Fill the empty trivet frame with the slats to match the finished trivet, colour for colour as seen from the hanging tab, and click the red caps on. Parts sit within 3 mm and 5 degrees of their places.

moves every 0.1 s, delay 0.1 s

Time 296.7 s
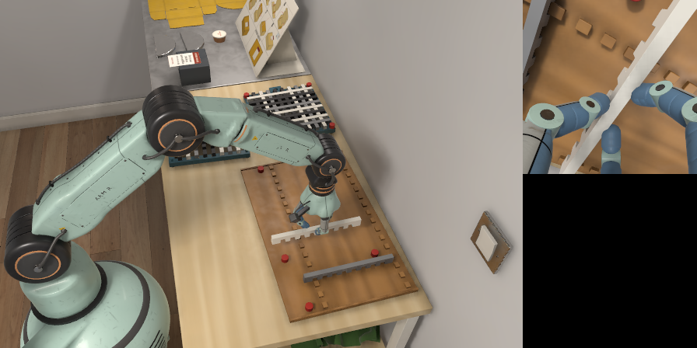C546 R530744445502600499478501598027t500491647i524514647m477515647e455641425

R467500540500501501500
R466499541
R466500541
R466500541
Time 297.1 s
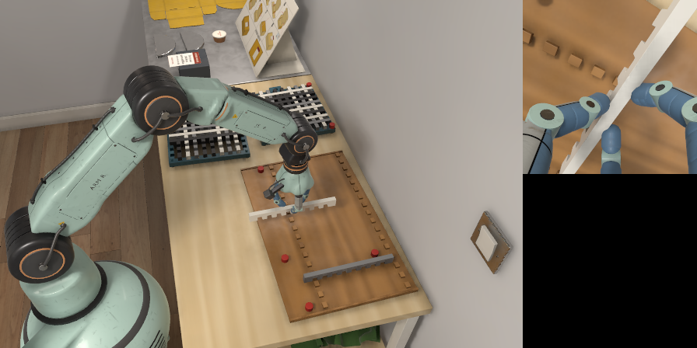C546 R515744463501600499479501598027t500491647i524514647m477515647e447636434

R466500541500501500500
R467500540
R467500540
R466499542
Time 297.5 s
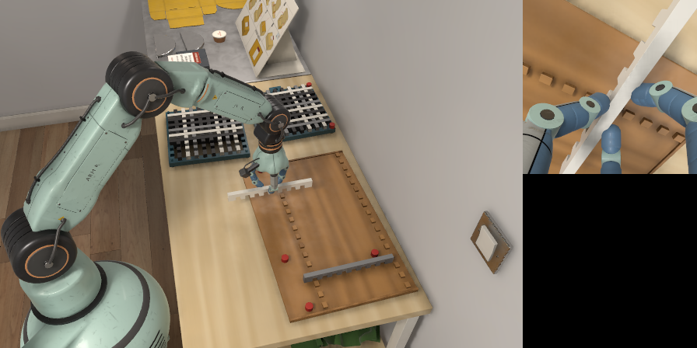C546 R501744481502600499480501598027t500491647i524514647m477515647e438634443

R467500541501501501500
R467500540
R468500540
R468500540
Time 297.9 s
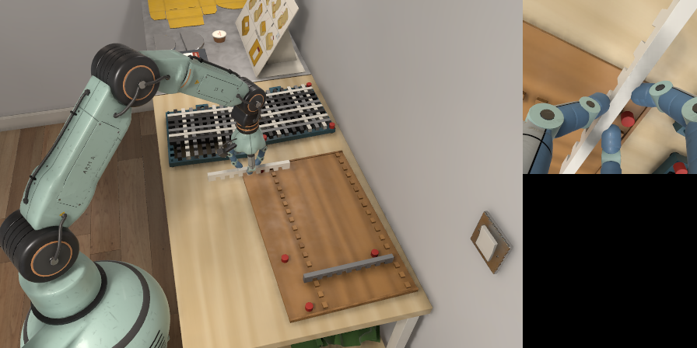C546 R487744499501600500481500598027t500491647i524514647m477515647e430634452

R466500541500501500500
R466500541
R466501541
R467501541
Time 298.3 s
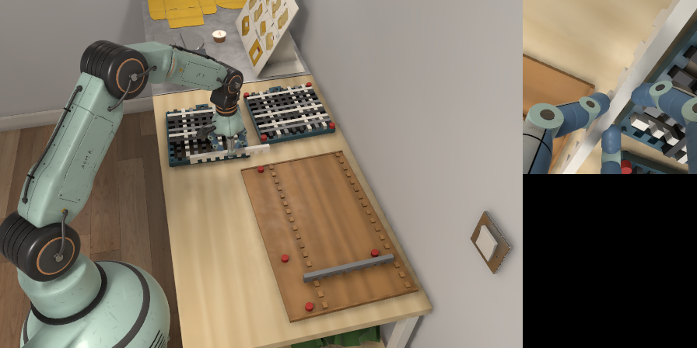C546 R472744517502600499482501598027t500491647i524514647m477515647e423637460

R468502539
R470504537501501500500
R473506533
R482512522
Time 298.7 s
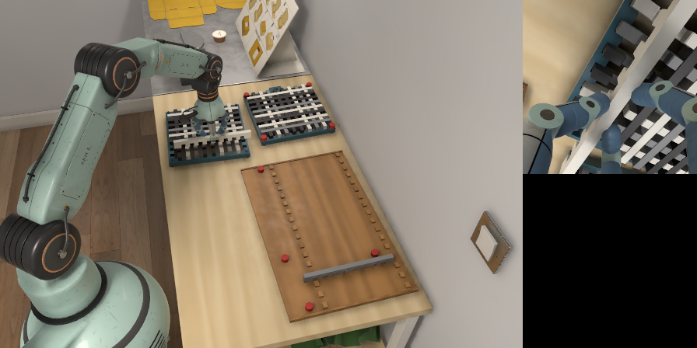C546 R459746534502600500483501598027t500491647i524514647m477515647e417643468

R492516511
R497511503
hold
R500499500
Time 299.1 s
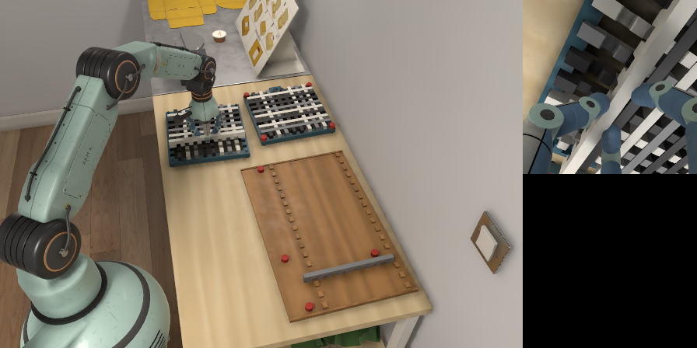C546 R455751539502600500483500598027t500491647i524514647m477515647e415648473

hold
hold
R501500499500502500500
R501501499500504500500
R500504499
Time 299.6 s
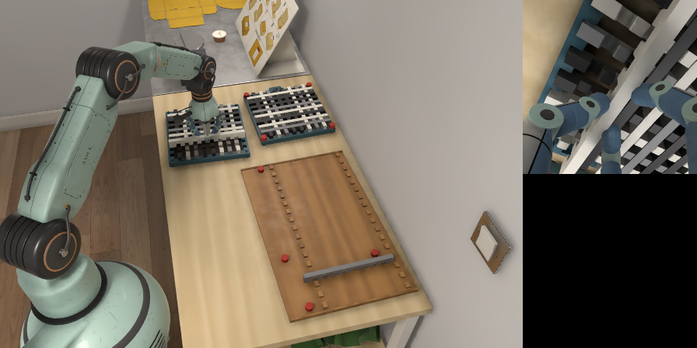C546 R455750539502600500484500599027t500491647i524514647m477515647e415647472

R500507499
R500507500
R500506500
R500505500
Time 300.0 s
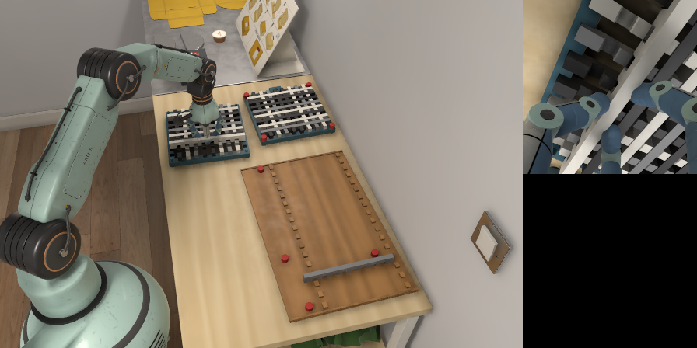C546 R455753539501600500486500599027t500491647i524514647m477515647e415648473

R500505500
hold
hold
hold
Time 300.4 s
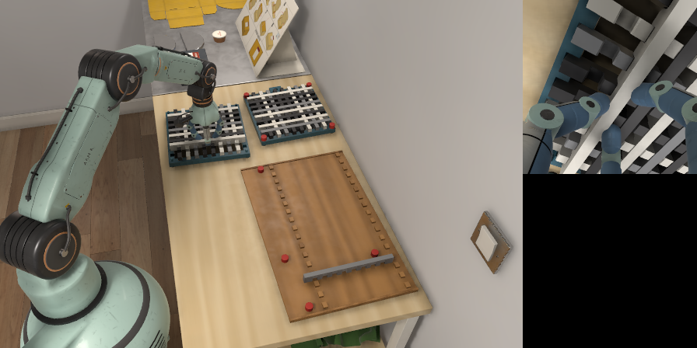C546 R455755539502600500486500599027t500491647i524514647m477515647e416649473

Rt500491500i508505500m492505500
Rt500487499i512507500m487507500
Rt500489497i512507499m488507499
Rt500496500i506503500m493503500
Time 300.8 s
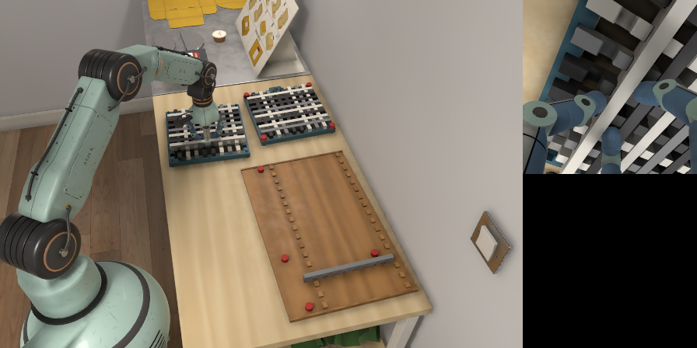C546 R455755539502600500486500599039t500485646i529517647m472518647e416649473

Rt500503501i502501501m496501501
Rt500505502i498498502m500498502
R500502500t500505501i496496503m502496503
R500502500i494495502m504494502
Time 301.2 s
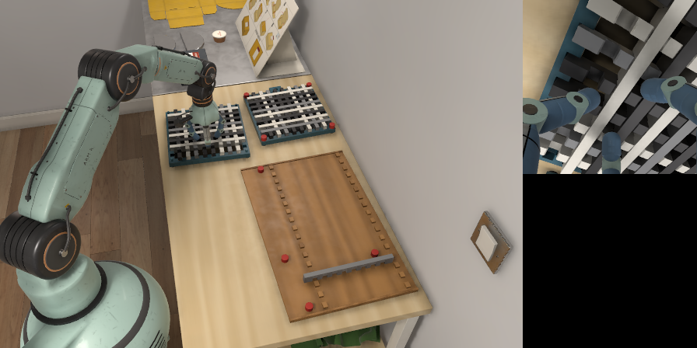C546 R455754539502600500486500599044t500483647i531519646m469520647e416649473

Ri493495501m505494501
Ri495496499m504495500
Ri501501499m502499499
Ri504504498m499503497
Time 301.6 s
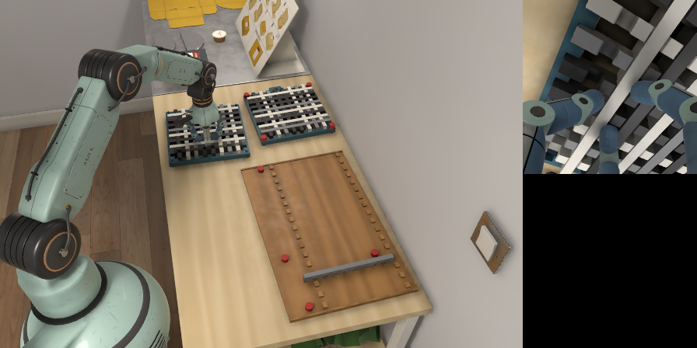C546 R455755539502600500486500599032t500486647i524514648m474514648e416649473

R500498500i506505498m494508497
R501489499i504503499m495505498
R504480496i502501500m497502500
R514480484m499498501
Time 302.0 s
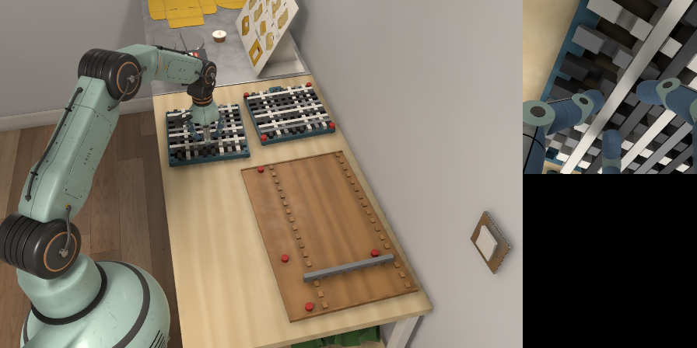C546 R456753539502600500486500599039t500486647i529517646m471519646e415648473

R524484472500499500500m500498501
R531490464t500501500
R534494460
R535497459499499500500
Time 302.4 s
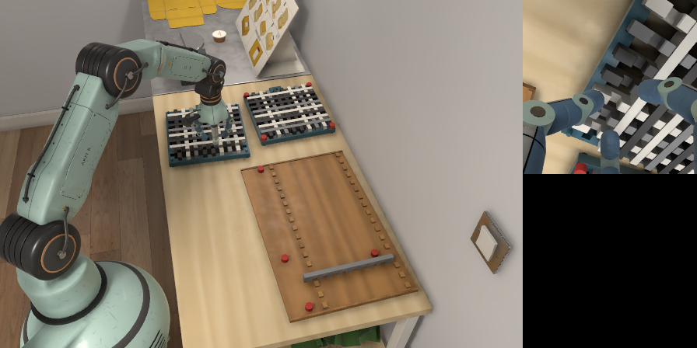C546 R464746528502600501485500599039t500486647i530518646m470517646e419641466

R535498459
R534499459499499500500
R534500459500499500500
R535500460500499500500
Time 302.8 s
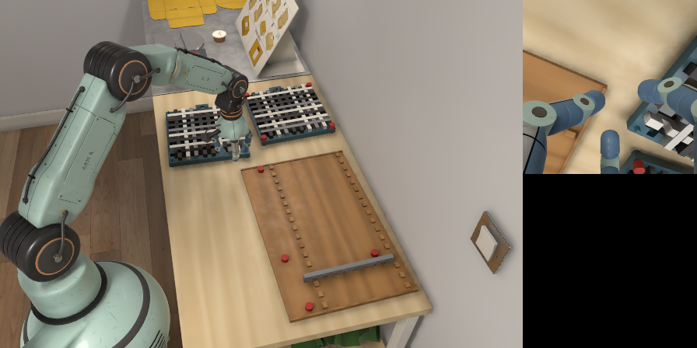C546 R479745510501600500484500599039t500487647i529518646m471517646e426637458

R535500460
R534500459499499500500
R534500460
R534500460500499499500
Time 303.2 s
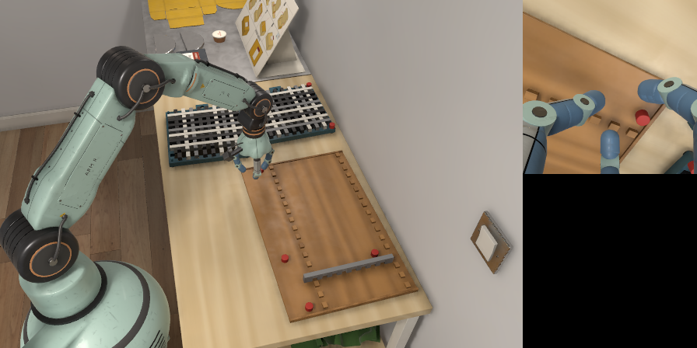C546 R496745489501600500482500598039t500487647i529518646m471517646e436635447

R535500459500499499500
R534500460499499500500
R534501460499499500500
R535500460
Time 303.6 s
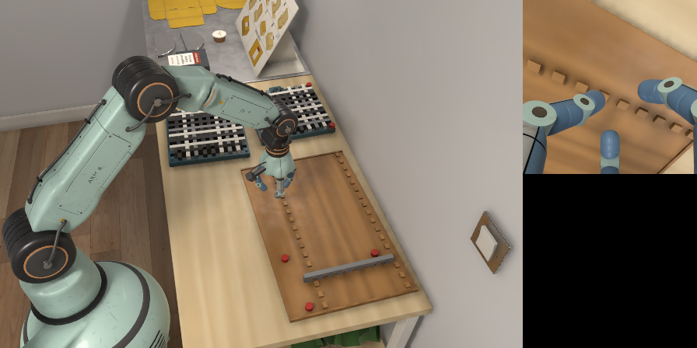C546 R509745474501600500481500598039t500487647i529518646m471517646e442636441

R535500459500499500500
R535500459
R535500460500499499500
R534500460
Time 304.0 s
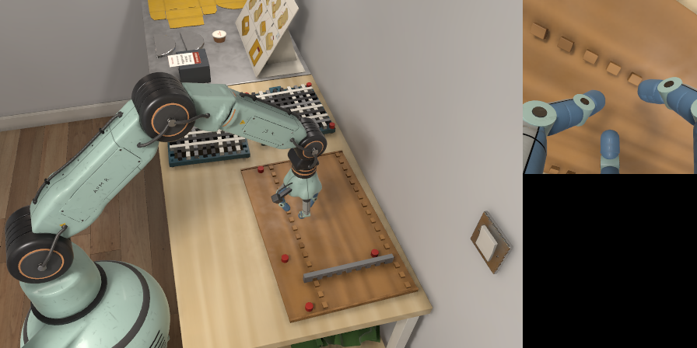C546 R523745455500600500480500598039t500487647i529518646m471517646e451640431

R535501459499499499500
R535502459499499500500
R535503460500499500500
R533505462
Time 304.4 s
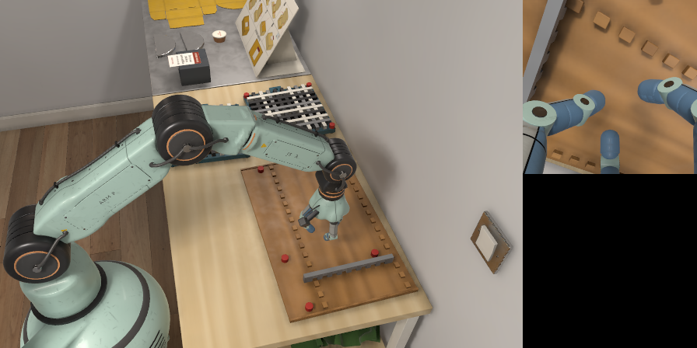C546 R538745438501600500478501598039t500487647i529518646m471517646e460647422

R529507467500499499500
R520512477
R510515488
R504511495
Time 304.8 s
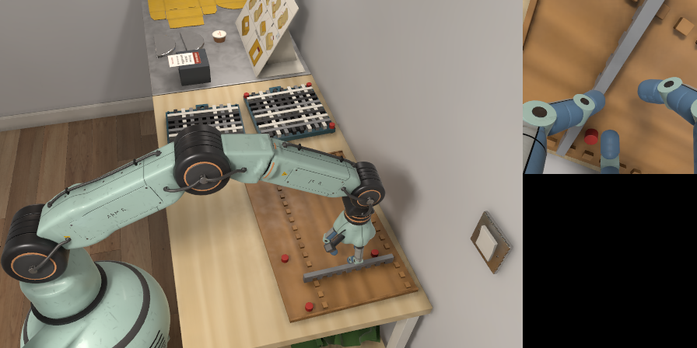C546 R550750423501600500477500597039t500487647i529518646m471517646e469658414

hold
hold
hold
hold
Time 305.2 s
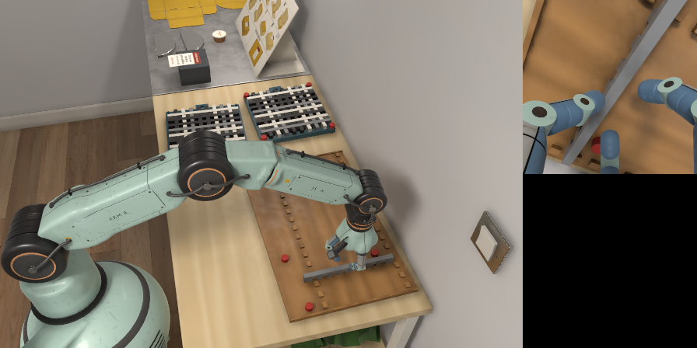C546 R551751422501600500477500597039t500487647i529518646m471517646e469659413

R500505501
R500510501
R500512501500499500500
R500510500
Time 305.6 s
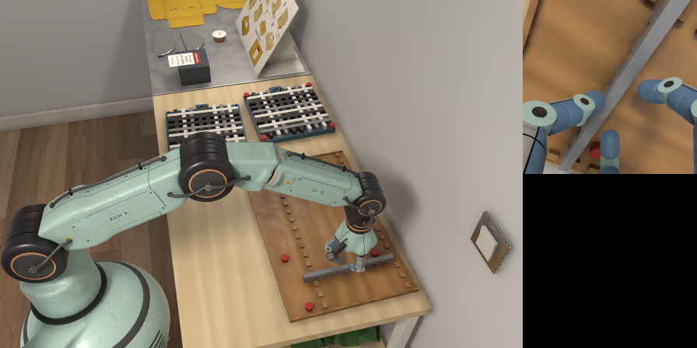C546 R551754422501600500477501597039t500487647i529518646m471517646e469660414

R500507500
R500505500
R500503500
hold
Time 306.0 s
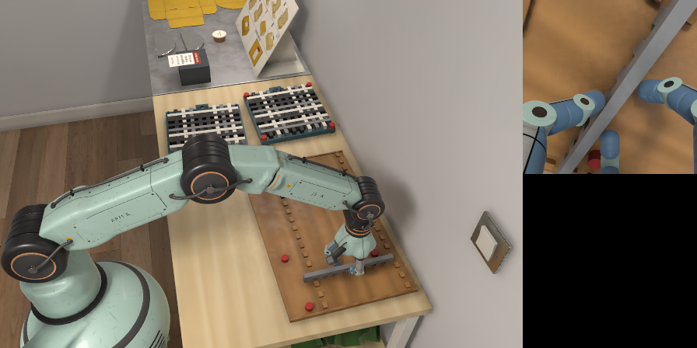C546 R551757422501600500476501597039t500487647i529518646m471517646e470661414

hold
Rt500505499i495497500m505497500
hold
hold
Rt500504500i497498500m503498500
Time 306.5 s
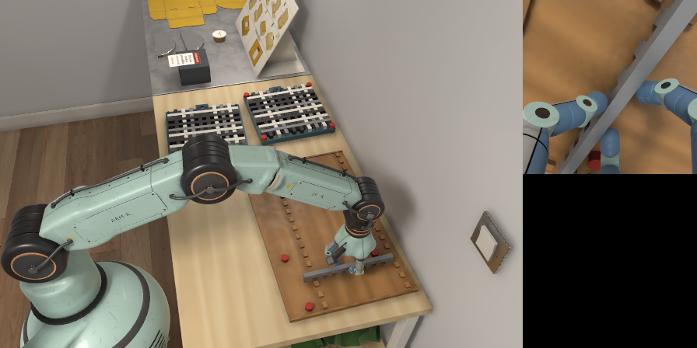C546 R551757422501600500476501597032t500490647i526516646m474515647e470661414

Rt500506500i497496501m504497500
Rt500508499i496495501m504496500
Rt500509497i496494500m504495499
Rt500509495i496493498m504494498
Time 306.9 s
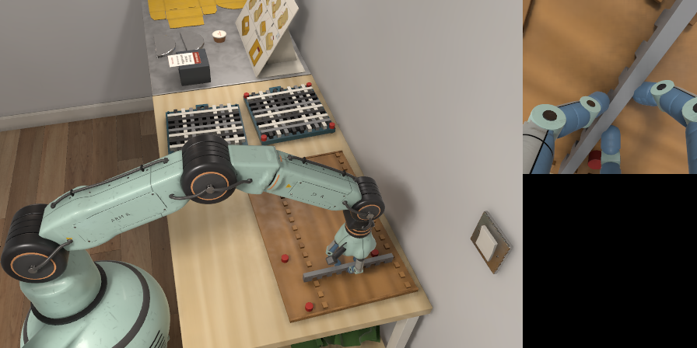C546 R551757422501600500476501597029t500491648i525515648m475515647e470661414

Rt500509493i496492496m504493497
hold
hold
hold
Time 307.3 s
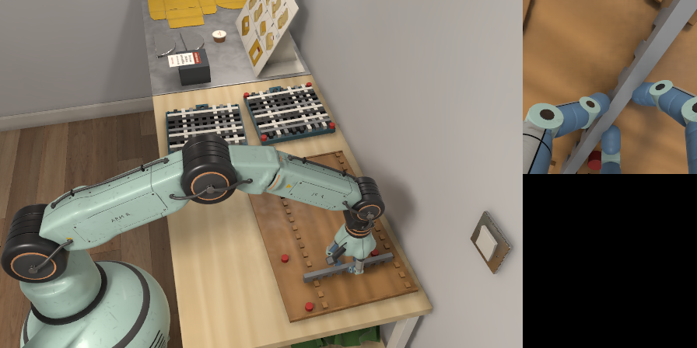C546 R551757422501600500476500597028t500491647i524514647m476515647e470661414

R500490500
R499480501
R492473508
R484475518
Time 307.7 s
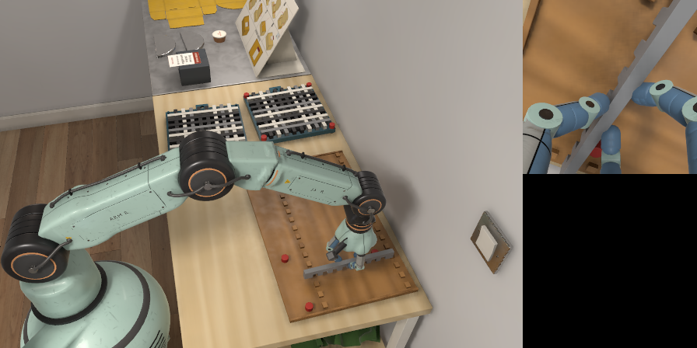C546 R550752423501600500476500597028t500491647i524514646m476515647e469659414

R475480529500501500500
R468489536
R465495539499501501500
R465497539
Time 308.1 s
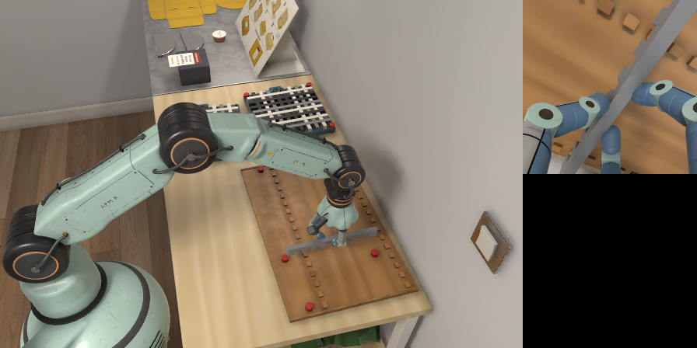C546 R537745438501600499477501597028t500491647i524514646m476515647e459645423

R465499540
R465500539501501500500
R464500539
R465499538500501501500
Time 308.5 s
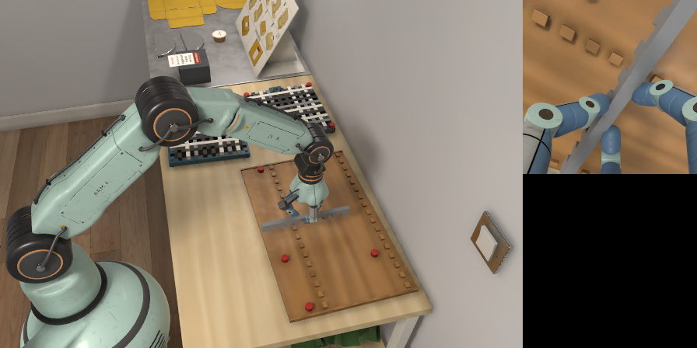C546 R524744454502600500478501598028t500491647i524514646m476515647e452639430

R465500539
R465500540
R464500540
R465499539501501500500
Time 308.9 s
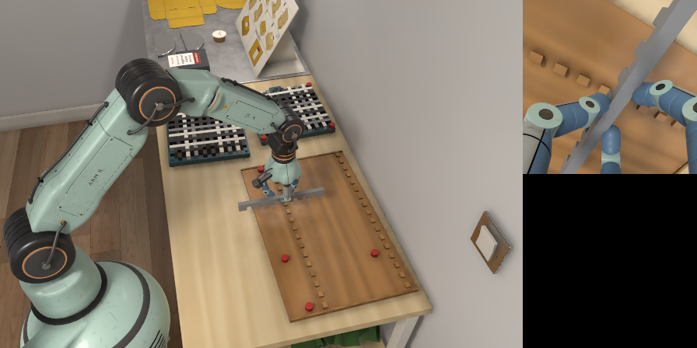C546 R509744471501600499479501598028t500491647i524514646m476515647e443635439

R464500540
R464499540500501501500
R465500539
R466500539
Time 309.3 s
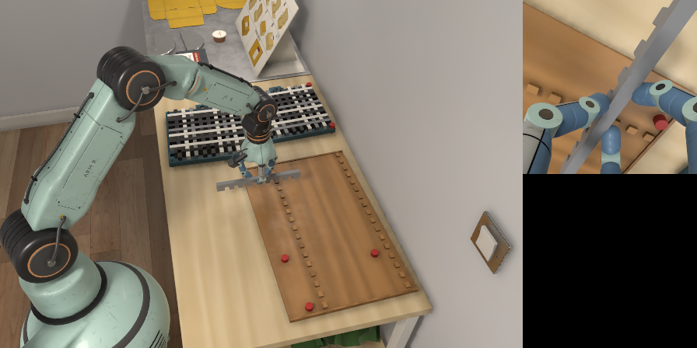C546 R493744489501600499480501598028t500491646i524514646m476515647e434634447

R466500539500501500500
R464500540
R464500540
R464500540
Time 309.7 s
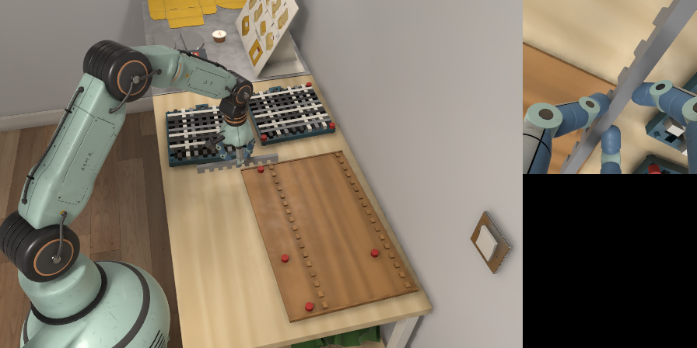C546 R478744507501600499482501598028t500491646i524514646m476515647e426634455

R465502540501501501500
R466503539
R469504536
R472505532
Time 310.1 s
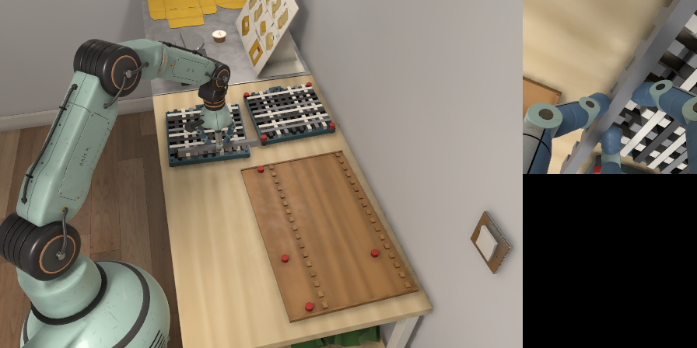C546 R463745524501600499482501598028t500491646i524514646m476515647e419638463

R481511520500501500500
R490516511
R497511504
R500504501
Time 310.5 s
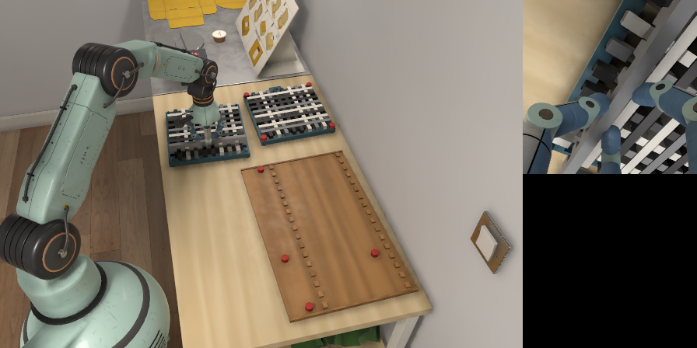C546 R456750533501600499483501599028t500491646i524514646m476515647e415644470

R500500499
hold
hold
R501500500501501500500
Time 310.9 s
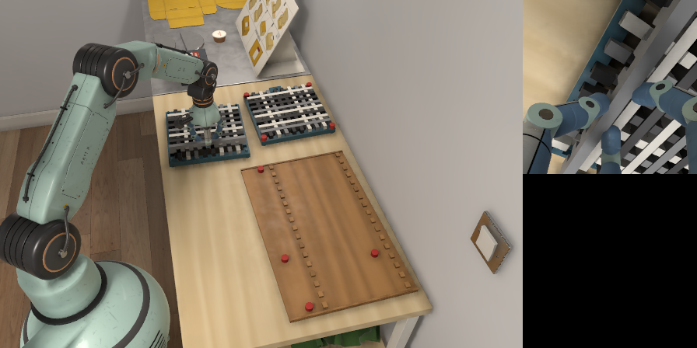C546 R456751532501600499483501599028t500491646i524514646m476515647e415644470

R501501500501503499500
R500504499
R500507500
R500507500
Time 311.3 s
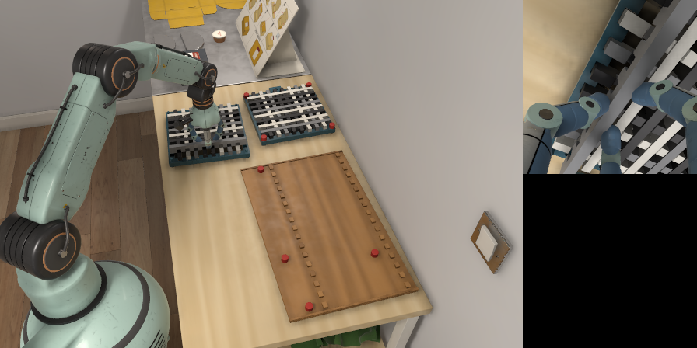C546 R456752532502600500486500599027t500491646i524514646m476515647e415643470

R500506500
R500506500
R500506500
hold
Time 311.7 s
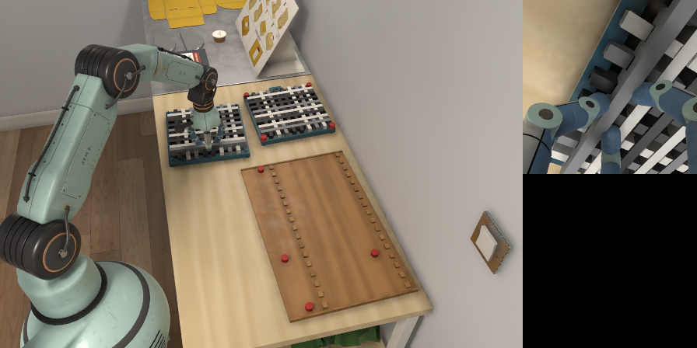C546 R457755532502600500486500599027t500491646i524514646m476515646e416645470

hold
hold
Rt500493500i508505500m492505500
Rt500490499i512507499m488507499
Rt500488499i512507499m488507499
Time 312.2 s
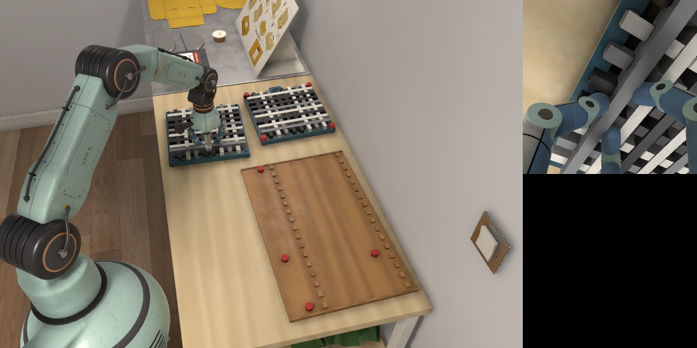C546 R457755532502600500486500599029t500490646i525515646m476515646e416645471

Rt500497501i510506500m488507500
Rt500504501i507503502m491504502
Ri504501503m494501503
Rt500505500i499497504m500497504
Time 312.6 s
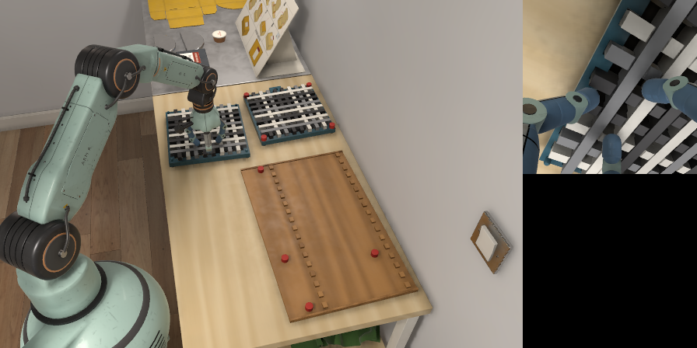C546 R457755532502600501486500599046t500483647i532520645m468521645e416645470

R500503500499500500500i496494503m504494503
Ri494493503m505492503
R500503500i495494500m505493501
Ri498497498m503496499
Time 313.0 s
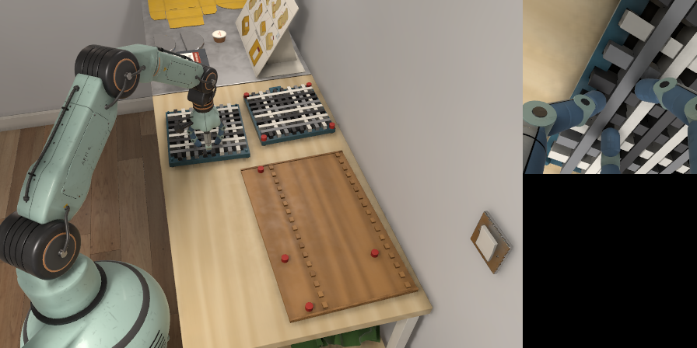C546 R457755532502600500486500599034t500487647i527515648m473516648e416645471

Ri503502497m499501497
Ri507507497m493507497
R501497499i504504499m496505499
R504488497500501500500t500496500i498499501m501499501
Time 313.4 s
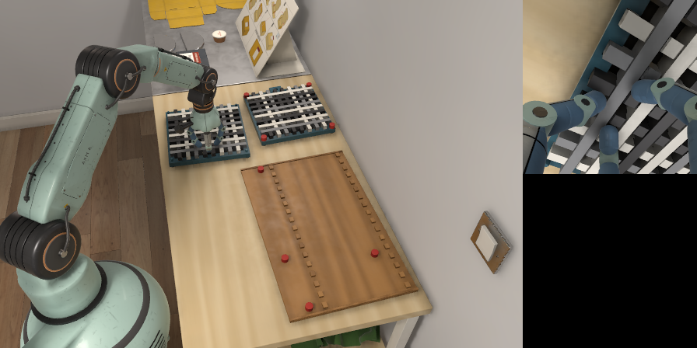C546 R457755532502600500486501599034t500488647i528515646m474515646e416646471

R510482492500504500500t500491500
R522484482500509499500t500492500i493496501m508494501
R532489473501512499500i492496500m508495500
R537494468501514499500i493496500
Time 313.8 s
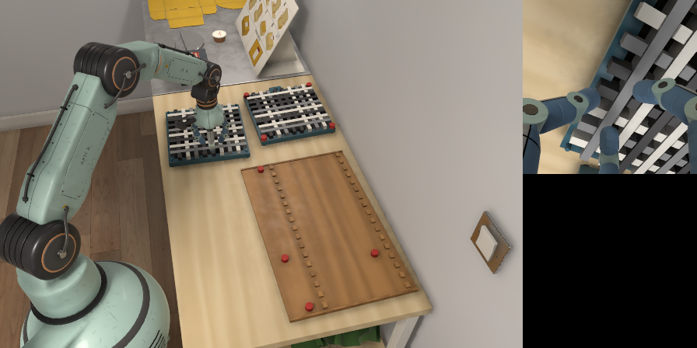C546 R462749528503600500493500600036t500480647i526514647m475514647e417642467

R539495467501515498500m504498499
R540497467500516498500i497499500
R540499467500516499500
R540500467501515498500
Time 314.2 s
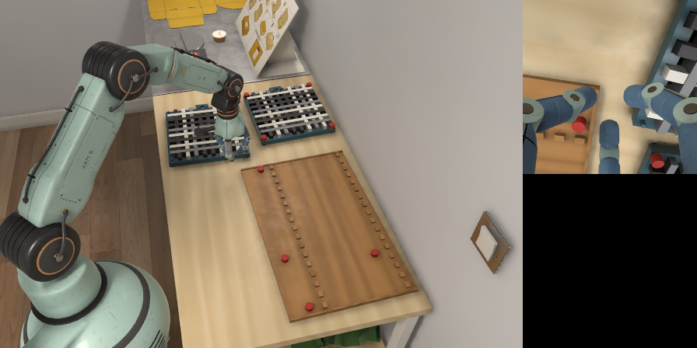C546 R478747514504600501515499599028t500479647i519511647m481511647e425638460

R541500466501515498500
R540500466501515498500
R541501466501516498500
R540500467501515498500
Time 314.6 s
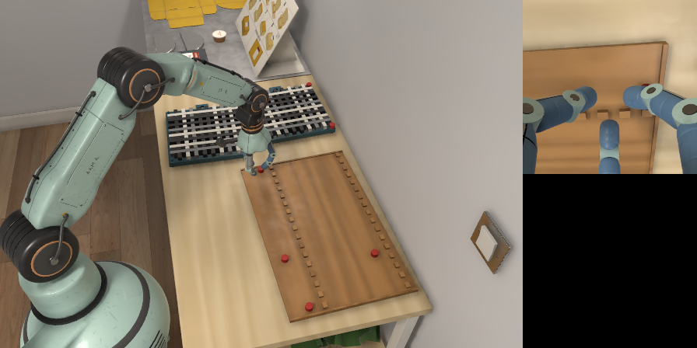C546 R496747498507600501537496593027t500479647i518511647m481510647e433638453

R540500466501515498500
R539500467501515499500
R540500467502516498500
R540500467502516498500
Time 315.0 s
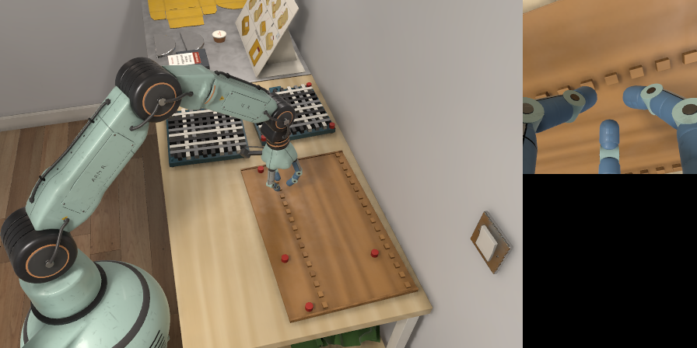C546 R513747483509600501557494582027t500479647i518511647m481510647e443640445

R540500466502515498500
R541500466502515498500
R541500467502515499500
R541501466502515499500
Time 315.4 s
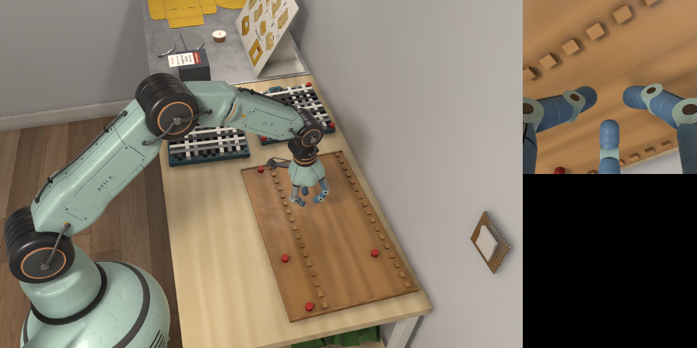C546 R530747469512599502575490566027t500479647i518511647m481510647e452644437

R540501466502515498500
R540500466502516498500
R540501467502515498500
R540503467502515498500
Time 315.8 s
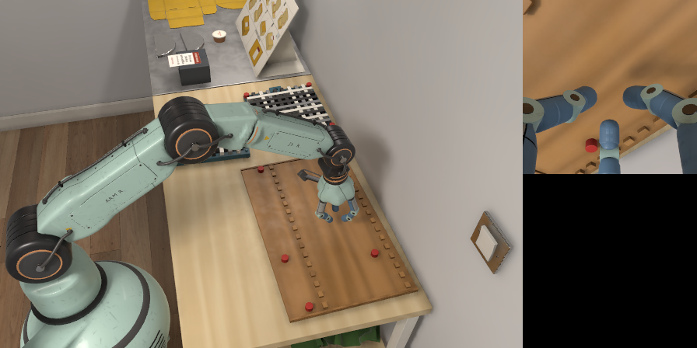C546 R547747453514599503588487546027t500479647i518511647m481510647e461653429

R540505467502515498500
R537506470502514499500
R529509476502511499500
R519515485502507499500
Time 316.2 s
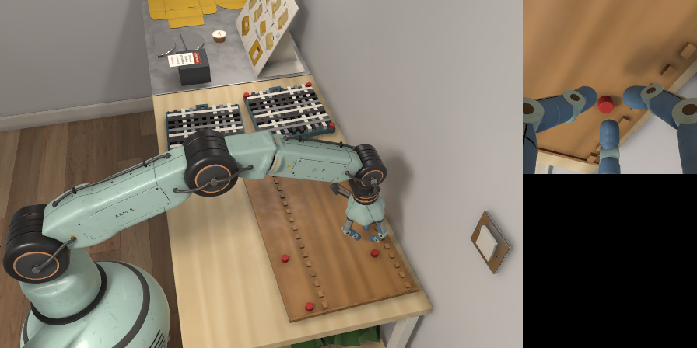C546 R564749439516599502595484526027t500479647i518511647m481510647e471668421

R509515493501503499500
R503509498500501499500
hold
hold
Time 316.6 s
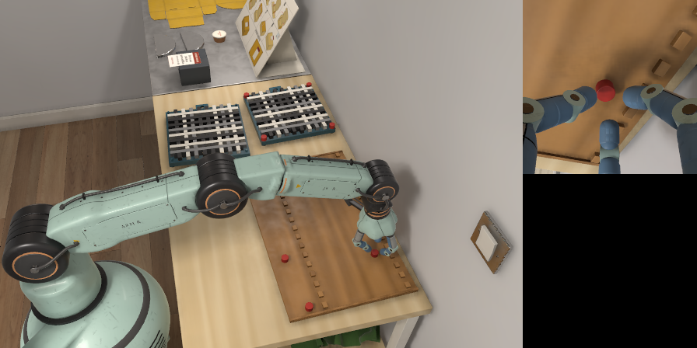C546 R569754434517599503597483519027t500479647i518511647m481510647e474677418

hold
hold
R500505500
R501510499
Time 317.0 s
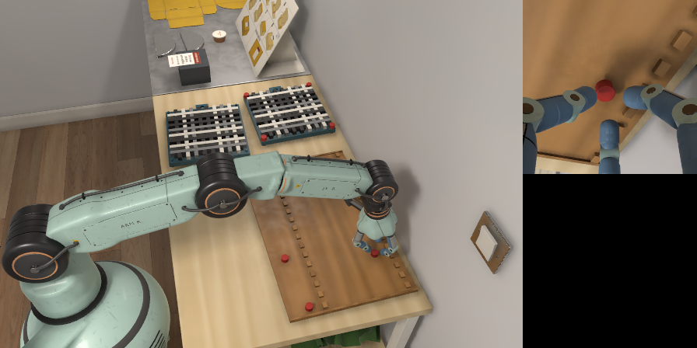C546 R569754435517598503597483519027t500479647i518511647m481510647e474677418

R501511499
R500509500
R500508500
R500506500
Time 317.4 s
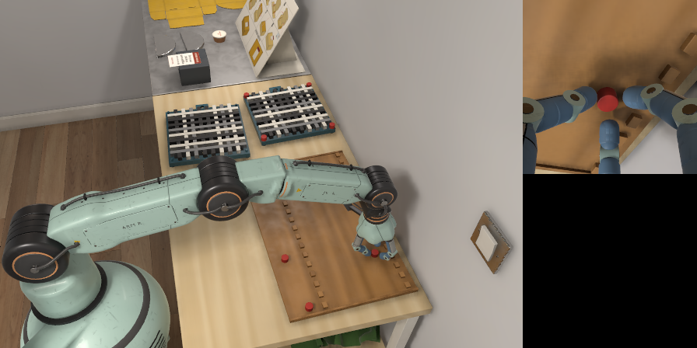C546 R569759434517599503597483519027t500479647i518511647m481510647e475680418

R500503500
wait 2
R500500500t500502500i497498499m503499499
R500499500t500504498i494496497m506497497
Ri494496497
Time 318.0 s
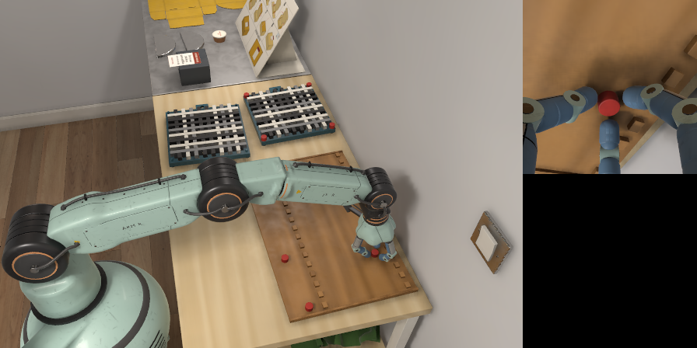C546 R569759434517599503597483519026t500480646i518510647m482510646e475680418

R500499500t500503499i495497498m504498499
R497499499t500500502i502501502m499501502
R493500499t500499501i500500501m499500501
R491500498t500500499i498499499m501499499
